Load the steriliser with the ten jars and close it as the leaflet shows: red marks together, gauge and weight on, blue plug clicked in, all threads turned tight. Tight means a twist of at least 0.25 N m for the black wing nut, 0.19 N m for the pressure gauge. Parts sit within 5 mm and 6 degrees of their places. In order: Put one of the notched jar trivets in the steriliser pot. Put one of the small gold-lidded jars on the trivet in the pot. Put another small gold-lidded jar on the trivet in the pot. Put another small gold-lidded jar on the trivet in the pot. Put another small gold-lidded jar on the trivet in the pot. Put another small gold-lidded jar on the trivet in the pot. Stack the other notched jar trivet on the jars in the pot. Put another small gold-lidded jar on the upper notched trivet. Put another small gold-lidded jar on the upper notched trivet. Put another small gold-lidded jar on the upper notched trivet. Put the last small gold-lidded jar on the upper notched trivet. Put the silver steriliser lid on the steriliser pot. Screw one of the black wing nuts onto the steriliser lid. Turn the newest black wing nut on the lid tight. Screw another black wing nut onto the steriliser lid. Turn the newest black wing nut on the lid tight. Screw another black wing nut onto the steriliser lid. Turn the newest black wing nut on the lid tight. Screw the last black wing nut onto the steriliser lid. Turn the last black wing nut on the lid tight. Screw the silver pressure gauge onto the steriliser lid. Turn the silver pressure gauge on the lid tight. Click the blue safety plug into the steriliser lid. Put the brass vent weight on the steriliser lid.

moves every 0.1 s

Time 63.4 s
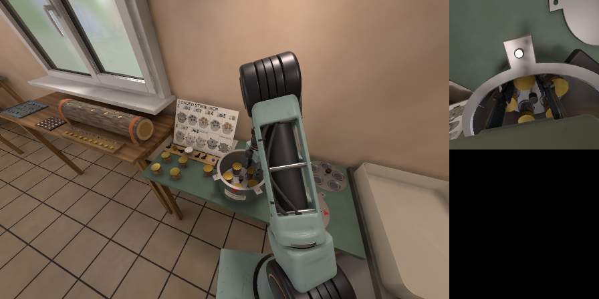C545 R532659371500600500545500411050e514524315

R500501499
hold
hold
R500500500500500500514
hold
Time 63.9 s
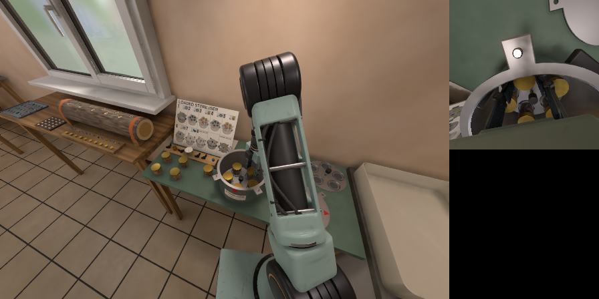C545 R532660371500600500545500411052e514524315

hold
hold
hold
hold
R500489500
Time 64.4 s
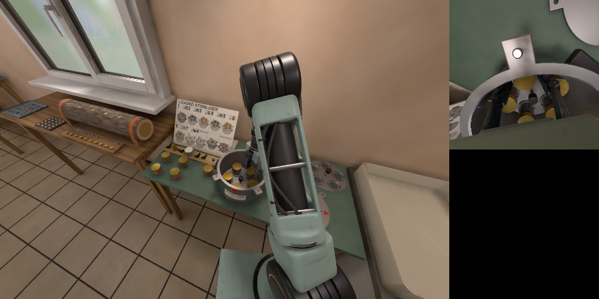C545 R532660371500600500545500411064e514524315

R500476500
R500463500
R501454500
R507449501
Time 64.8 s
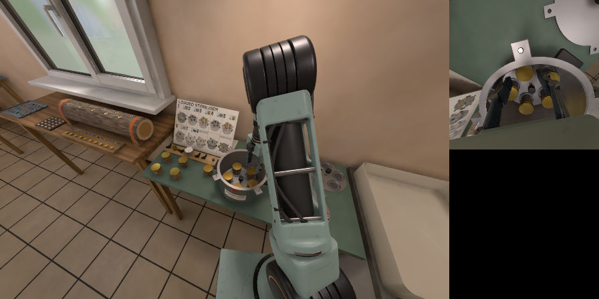C545 R532644371500600500545500411064e514516307

R514451500
R527459501
R539470501499500500485
R549484502
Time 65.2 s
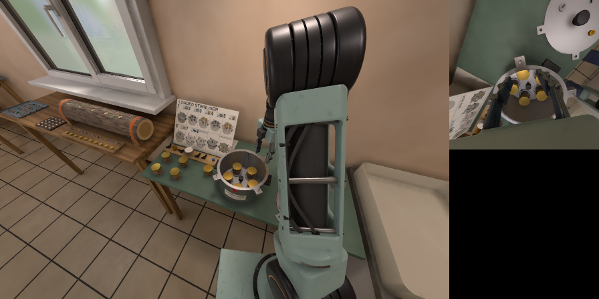C545 R543626371500600500545500411062e520510300

R552497502
R552505502e516509516
R553509502
R552510502
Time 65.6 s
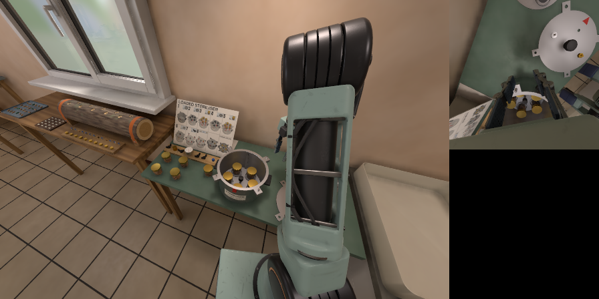C545 R566627372500600499545500411049e528514306

R553510501
R552510501501499499500
R552510502
R553509502
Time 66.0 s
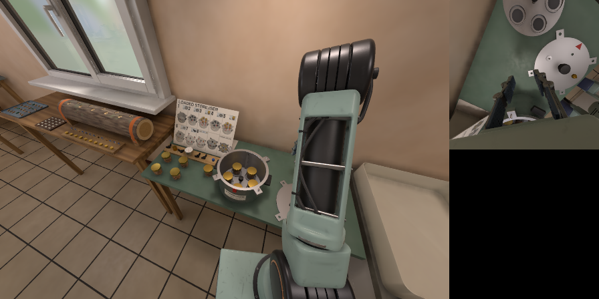C545 R589632373500600500546500411049e540520313

R553509502
R552510501
R552510501
R552510502
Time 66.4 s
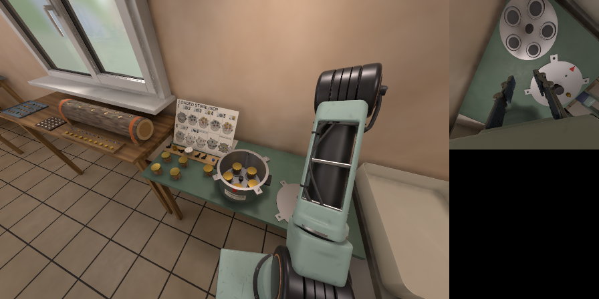C545 R612636373500600499546500411049e554529319

R552510502
R552513501
R548517501500499499500
R537527502
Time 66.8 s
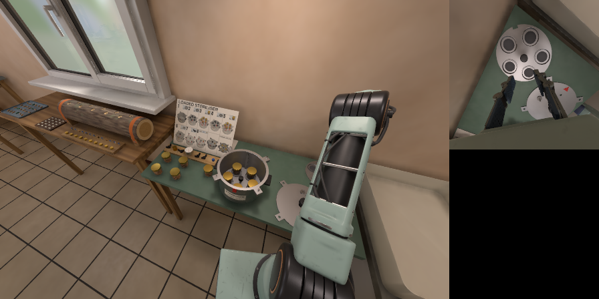C545 R635642374500600499547499412049e570543322

R525535502
R513531501
R504520500
R500509500
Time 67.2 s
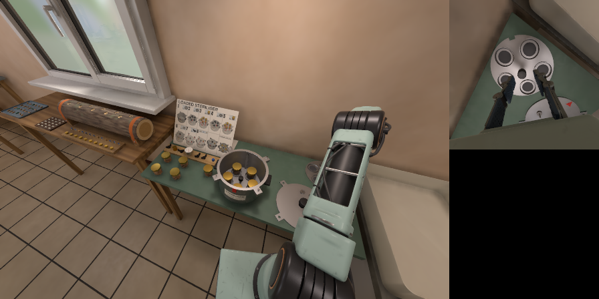C545 R642654374500600499547499412050e577554324

R500503500501500500500
hold
hold
hold
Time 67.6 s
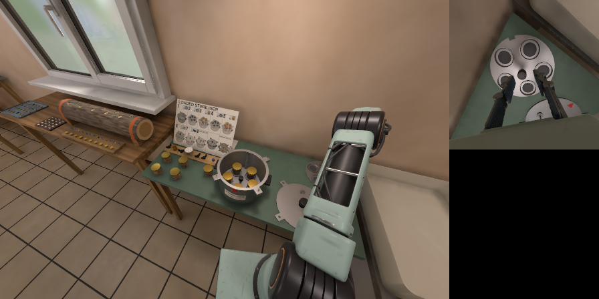C545 R642655374500600500547500412049e577554324

hold
hold
R498505502
R496511504
R497516504e497510506
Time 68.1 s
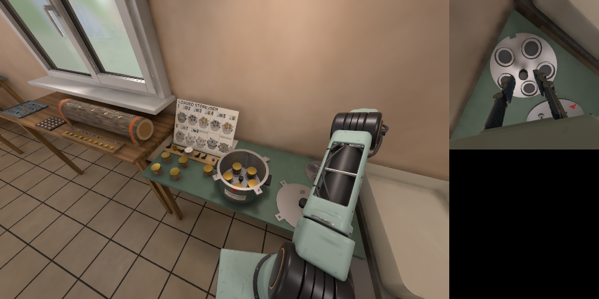C545 R641658375500600500547500412049e577555324

R499517502
R500515500
R500510499
R500505500
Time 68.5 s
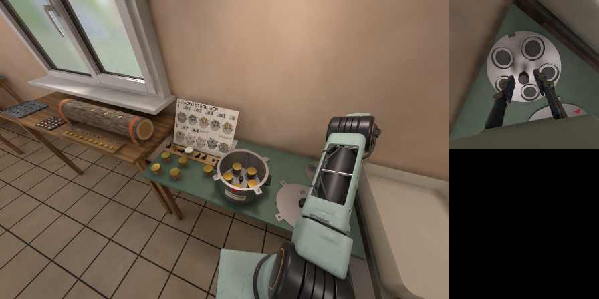C545 R641664375500600500547500412049e577559326

hold
hold
R500500500500500500466
hold
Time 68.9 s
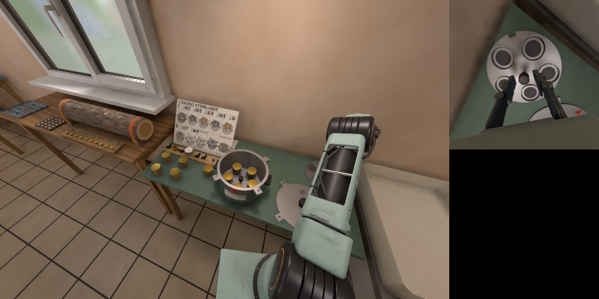C545 R641664376500600500547500412042e577559326

hold
hold
hold
hold
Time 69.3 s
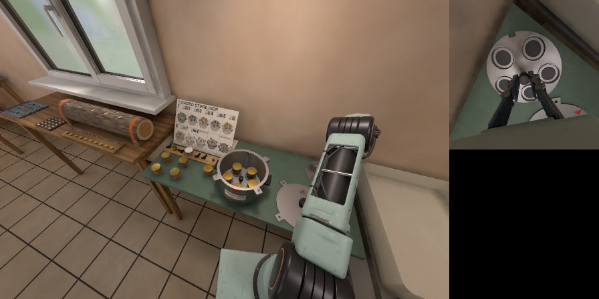C545 R641664376500600500547500412025e577559326

hold
hold
R500488500
R499475500
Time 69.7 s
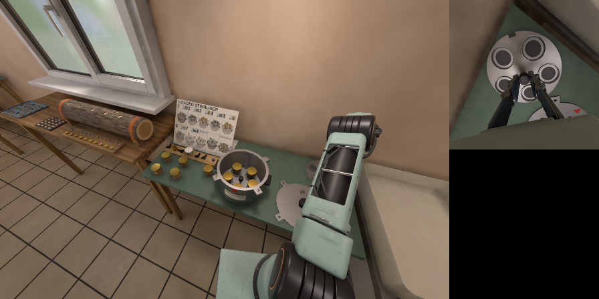C545 R640661375500600500547500412025e576558326

R495460500500499499500
R489451498500498500500
R480449497500497500500
R471453496500496500500
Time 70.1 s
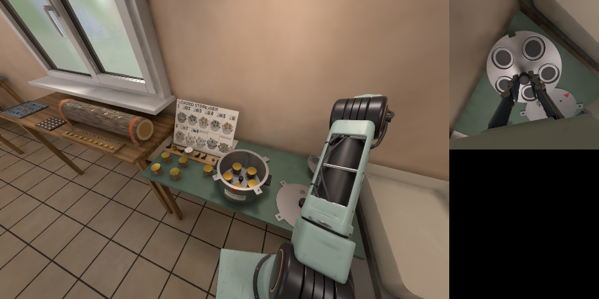C545 R634641375501600500550500413025e570545323

R462461496499494500500
R456468495499493501500
R452476495499492501500
R449480494500491501500
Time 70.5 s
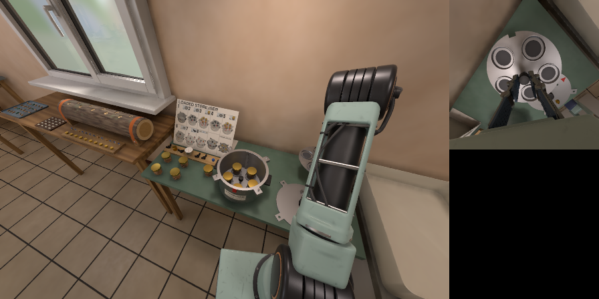C545 R615629372501600500559500420025e557528317

R447483494500491500500
R448483494499492500500
R447483494499492501500
R448484494499492501500e473481480
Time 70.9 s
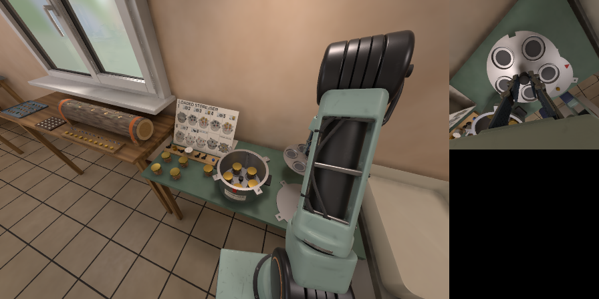C545 R592621370501600500569500428025e543516308

R447484494499491501500e474483479
R449483494499491501500
R449483494500492501500
R448483494500492501500
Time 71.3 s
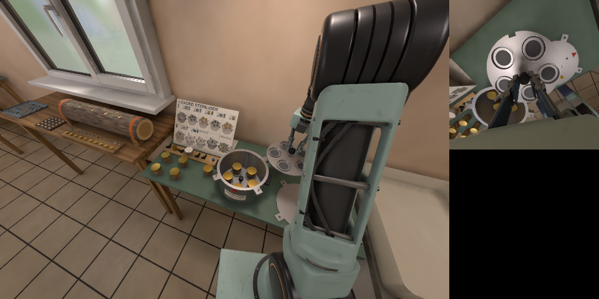C545 R569614367501600500578500437025e533508297

R447484494499492501500
R448484494499492501500
R449484495500491500500
R448483494500491500500
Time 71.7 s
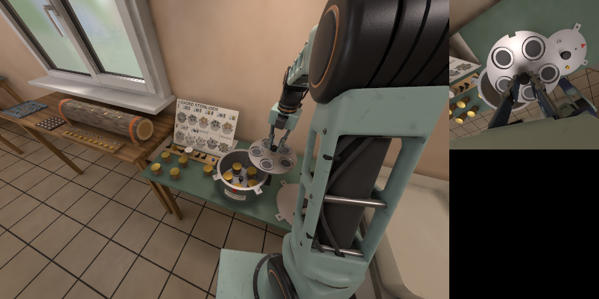C545 R546608364501600500585499448025e527503287

R447486494500491501500
R448492494500492501500
R451505494500492501500
R455519495500493501500
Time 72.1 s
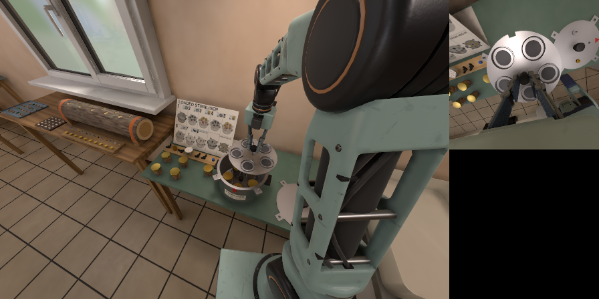C545 R524607362500600501591500459025e524501281

R470534497499495500500
R484540499
R494533499500499501500
R499521499
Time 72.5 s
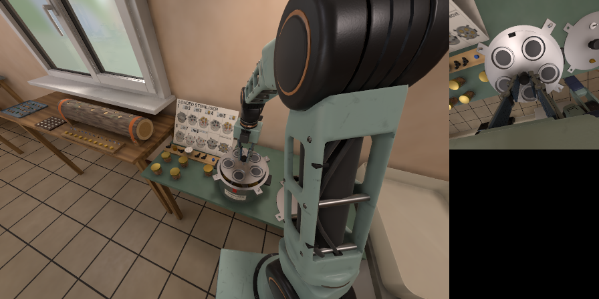C545 R517623361500600500593500462025e520504287

R501509499
hold
R500499500
hold
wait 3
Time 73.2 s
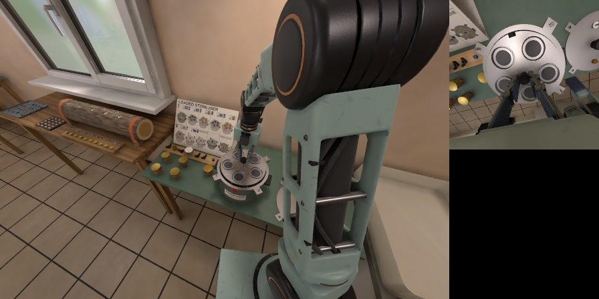C545 R517624361500600500593500462025e519505288

R500503500
R500507500
R500510499
R500512499
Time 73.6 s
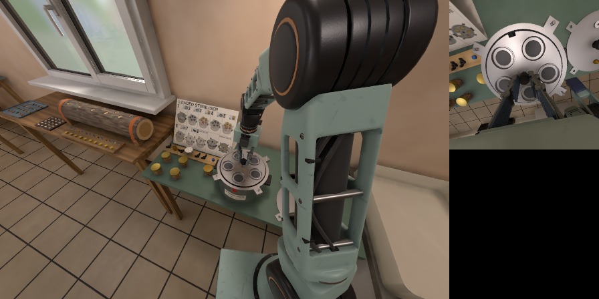C545 R517627361500600500593500462025e519505290

R500514500
R500516501e494505509
R500522500e493508513
R500528500
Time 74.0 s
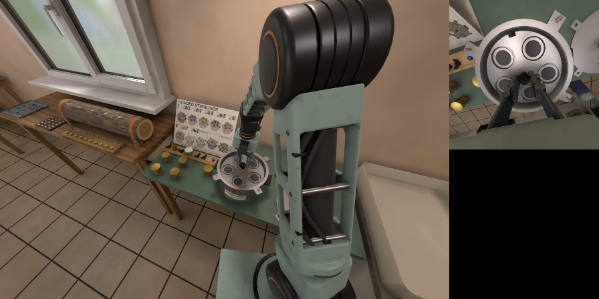C545 R517635361500600500593500463025e517508294

R501525500
R500519500
R500513500
R500508499
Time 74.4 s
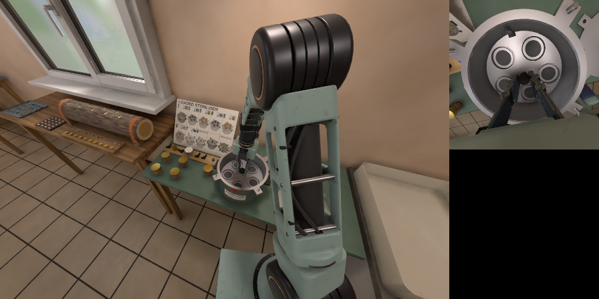C545 R517645361500600500593500463025e515511300

R500503499
R500500500
hold
hold
R500500500500500500517
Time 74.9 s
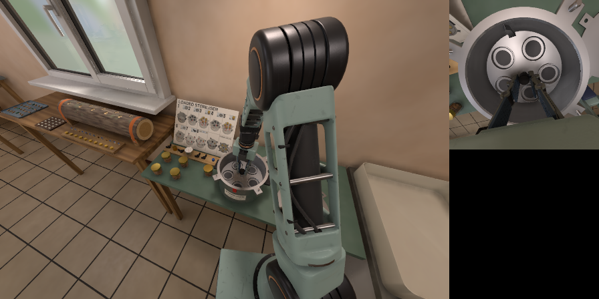C545 R517646361500600500593500462025e515512301

hold
hold
hold
hold
hold
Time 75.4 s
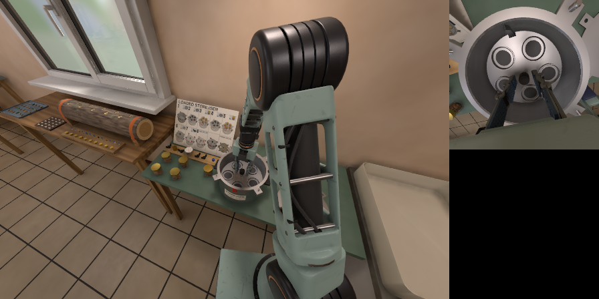C545 R517646361500600500593500462042e515512301

R500490499
R500479500
R500469500
R500465500
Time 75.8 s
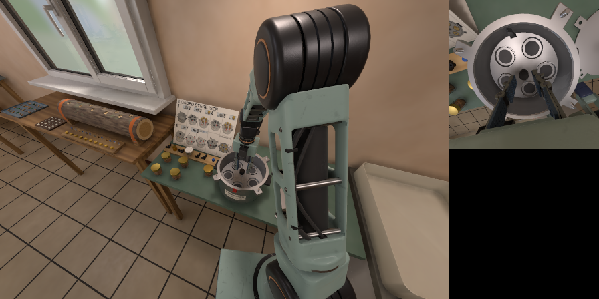C545 R517638361500600500593500462042e517509296

R500471500
R500481500
R500492500
hold
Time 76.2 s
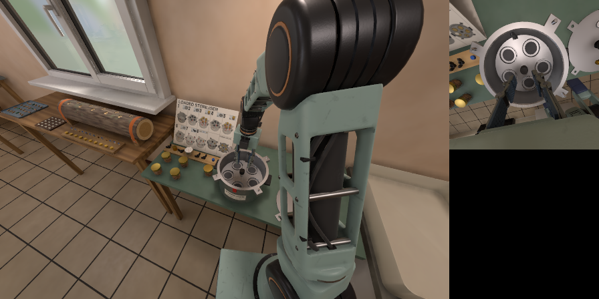C545 R517629361500600500593500462042e518506290

hold
hold
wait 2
B500503499
B500507498
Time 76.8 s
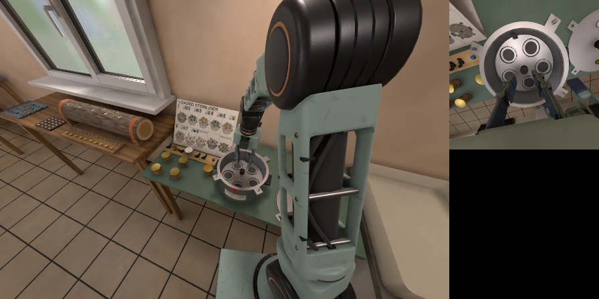C545 R517629361500600500593500462042e518506291

B499510497
B499513495
B499516494
B499519493
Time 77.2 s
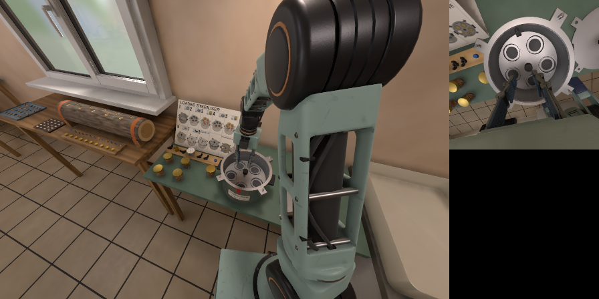C545 R517629361500600500593500462042e519506291

B499522492
B499525491
B498528491
B498530490
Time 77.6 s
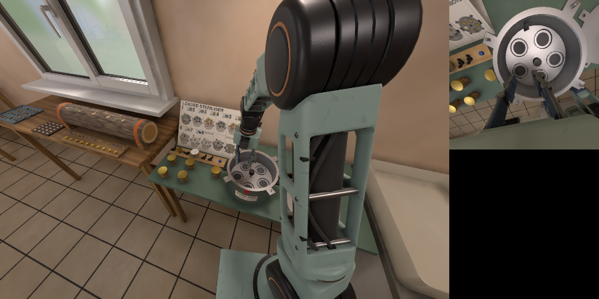C545 R517629361500600500593500462042e520506291

R500499500 B498531489
B498533488
B498535487
B498537487
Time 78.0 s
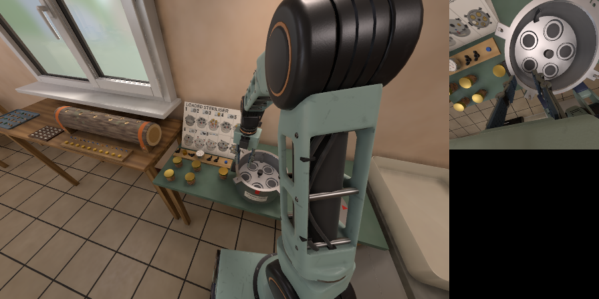C545 R517629361500600500593500462042e520506290

B498537487
B498538487
B498539486
B498538486
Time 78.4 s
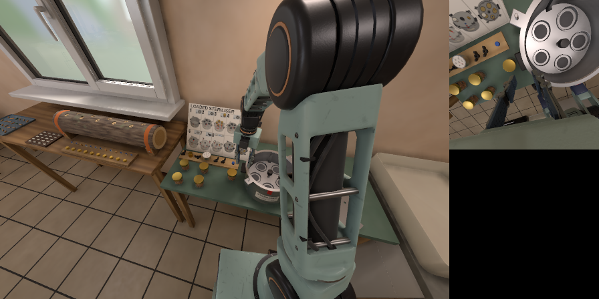C545 R517629361500600500593500462042e520506290

B498538486
B498538487
B498538487
B498537487
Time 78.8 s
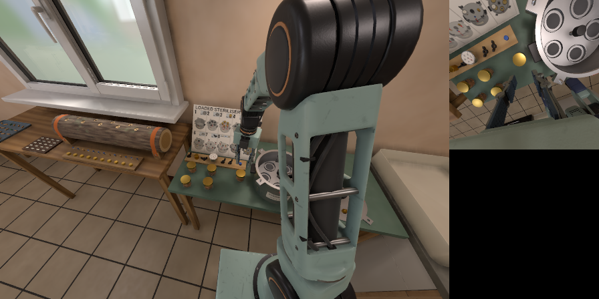C545 R517629361500600500593500462042e520506290

B498535488
B498533488
B498531489
B498530489
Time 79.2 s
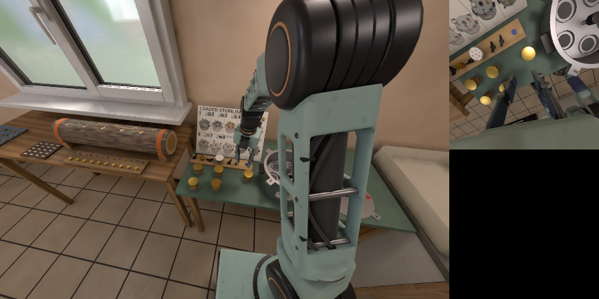C545 R517629361500600500593500462042e520506290

B498528490
B499525491
B499522493
B499519494
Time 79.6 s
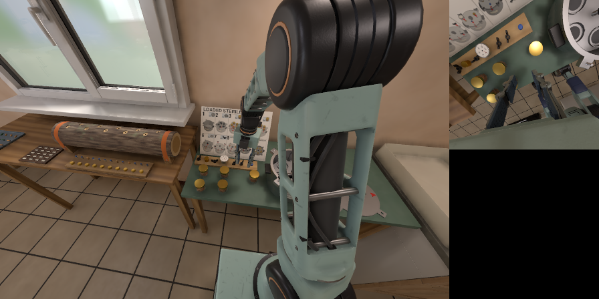C545 R517629361500600500593500462042e519506290

B499516494
B499513495
B499510496
B499507498
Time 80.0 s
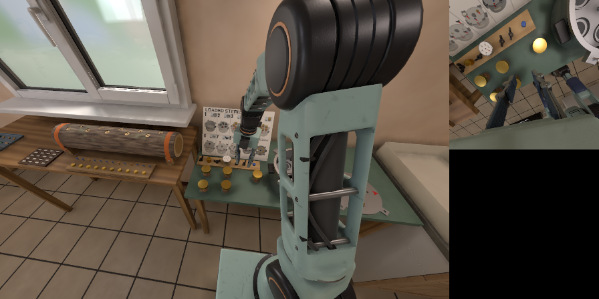C545 R517629361500600500593500462042e519506291

hold
hold
hold
hold
hold
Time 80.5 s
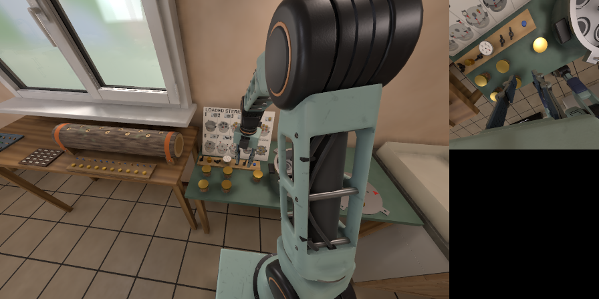C545 R517629361500600500593500462042e518506291

R507502502500506500500
R516505504500514500522
R526509507500523500500
R534513509500531500500
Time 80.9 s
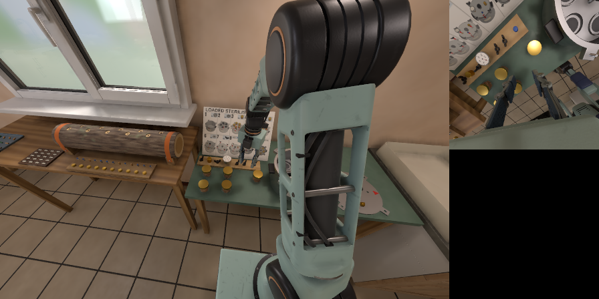C545 R524631363500600500583500445049e519507293

R538521509500535500500
R538529509500534500500
R528538507500524500500
R516541504500514500500
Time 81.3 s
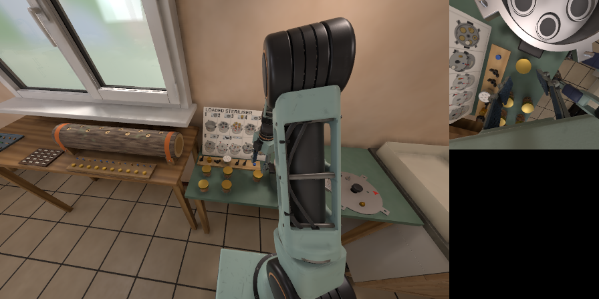C545 R539643366500600499549500413064e520514305

R507533502501507499500
R502521500501502499500
R499510499
hold
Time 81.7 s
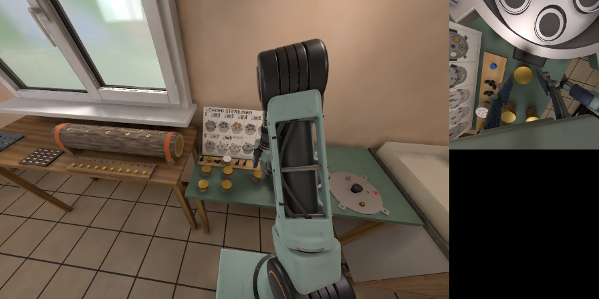C545 R540654367500600500543499410064e520519311

hold
hold
hold
R499509501
R498518501
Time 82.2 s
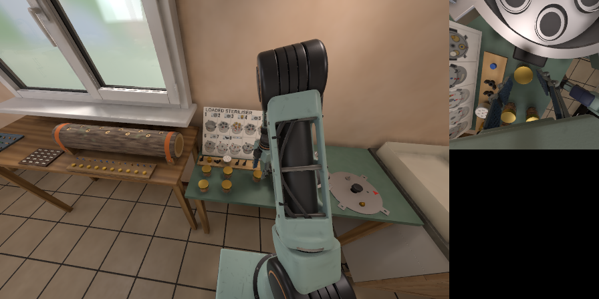C545 R540655367500600500544500410064e520519312

R499521501
R500516501
R500509500
hold
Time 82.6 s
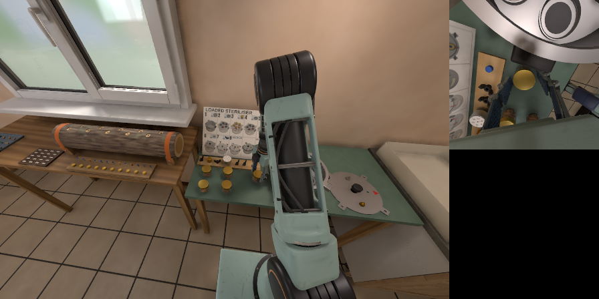C545 R540662367501600500544500410064e520523316

hold
R500500500500500500477
hold
hold
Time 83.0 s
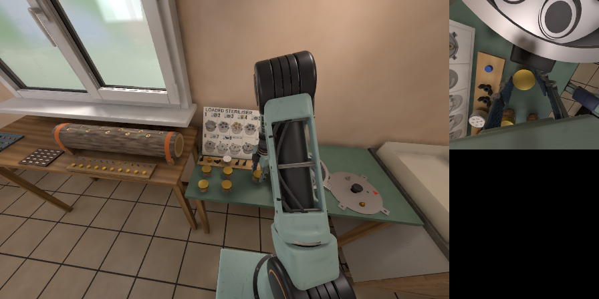C545 R540662367501600500544500410052e520523316

hold
hold
hold
hold
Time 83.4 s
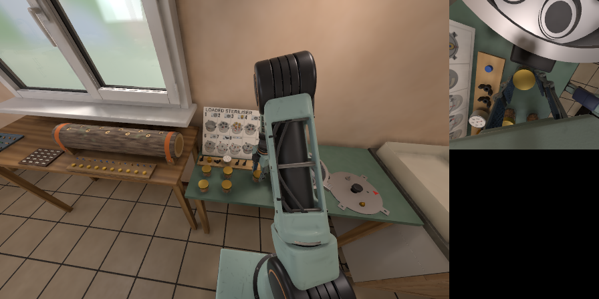C545 R540662367501600500544500410050e520523316

hold
R500489500
R500477500
R500463500
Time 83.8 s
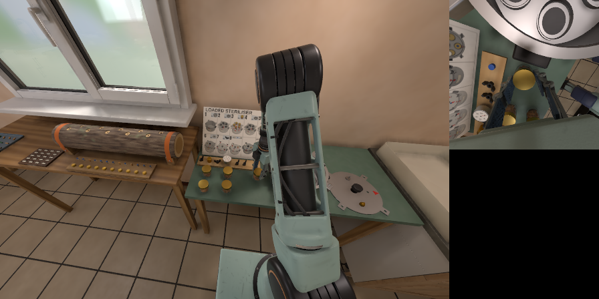C545 R540655367501600500544500410050e520521313

R500453500
R502448501
R506448501500499500500
R515452502499498500500
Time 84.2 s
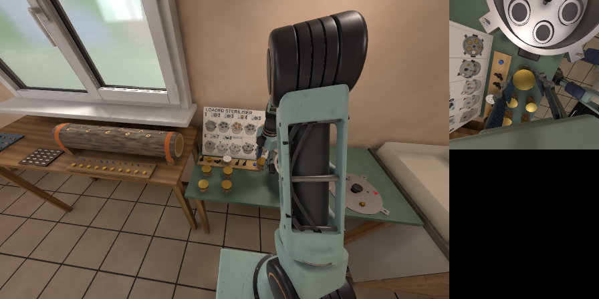C545 R542633367500600501545500410050e520511301

R524455503499497500500
R534463505499496500500
R543473506500495500500
R548483507500494500500
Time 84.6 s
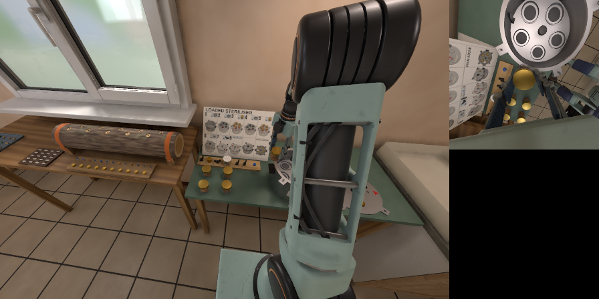C545 R558618370500600500551500414050e527508297

R551490506500493500500
R551494507500493500500
R553495507500493499500
R552496507501494499500e519512517
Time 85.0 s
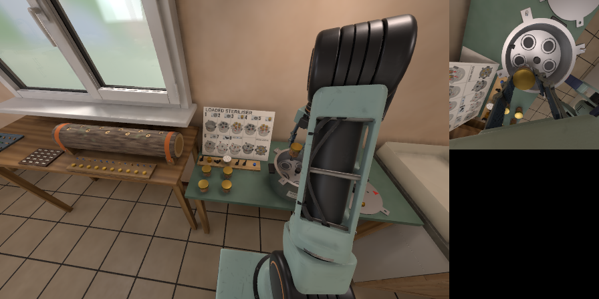C545 R581616373500600499559499420050e536512303

R550497507501494500500
R545507506500494499500
R536517504500495499500
R520519503
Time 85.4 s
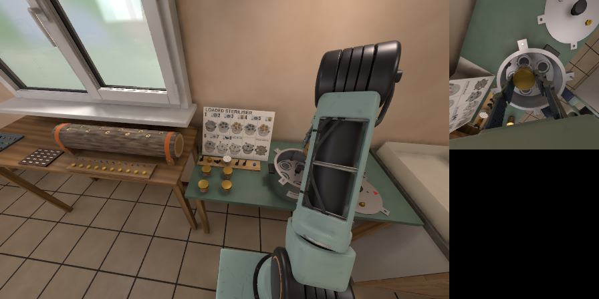C545 R598620375500600499566499425050e545519311

R507516501
R500509500
hold
hold
hold
